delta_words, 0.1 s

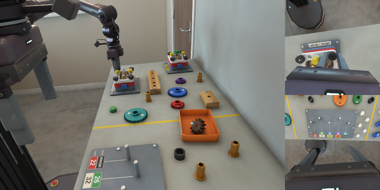R -180 156 254, 0 100 0, 14 0 -99, 110. L -175 382 996, 0 100 1, 19 -1 98, 34. Base. Camera 470, -4 49 87, 100 9 0

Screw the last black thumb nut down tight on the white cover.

R right 0 tipaway 0 L right 0 ccw 29 B500500500
